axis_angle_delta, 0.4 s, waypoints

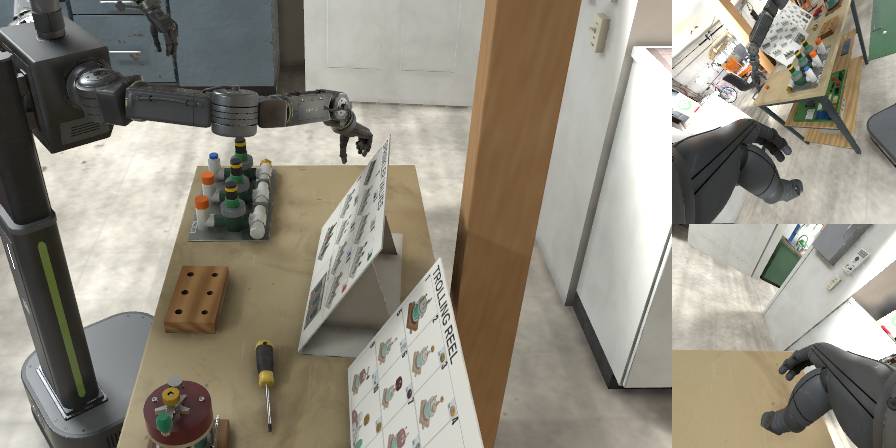R 621 -393 89, -1 1 -100, 99 11 -1, 50, tips 12 8 104, 20 71 106, 5 71 106, -8 34 55, -18 33 50. L 443 280 203, 1 0 -100, -26 97 0, 31, tips 13 -17 105, 20 -61 105, 6 -61 105, -9 -34 55, -18 -32 50. Base. Camera -414 -1661 995, 50 65 -56, 79 -61 1

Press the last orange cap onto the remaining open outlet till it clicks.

right position: 2.6 -6.8 -3.9; rotation: -0.09 -0.08 -0.99 6.3; gripper: 5.0; thumb: 0.0 0.0 0.0; index: 0.0 0.0 0.0; middle: 0.0 -0.1 0.0; ring: 0.0 0.0 0.0; little: 0.0 0.0 0.0
left position: 0.0 0.0 0.0; thumb: 0.0 0.0 0.0; index: 0.0 0.1 0.0; middle: 0.0 0.0 0.0; ring: 0.0 0.0 -0.1; little: 0.0 0.0 0.0
base: 0.0 0.0 0.0
